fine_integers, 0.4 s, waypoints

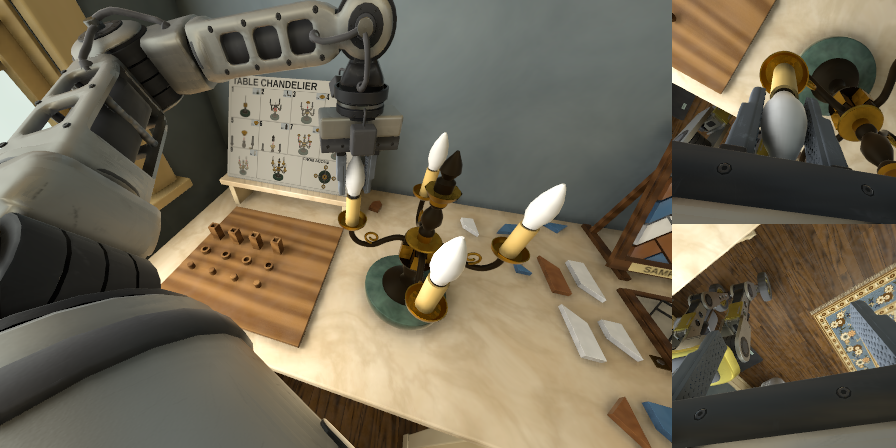R 250 -390 441, 0 0 -100, 0 -100 0, 110. L 389 218 290, 0 1 -100, 67 -74 0, 33. Base. Head 36 44. Camera 106 49 510, 58 43 -69, 59 -80 0
25042,-39000,44084,-31414,30,-17,11000,38868,21795,28965,-29252,-11337,-74,3282,0,0,0,6365,7618

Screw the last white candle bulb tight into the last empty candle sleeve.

25032,-38988,44092,-31414,30,-19,11000,38826,21854,28947,-31330,2019,-89,2788,-1,2,1,6358,7619
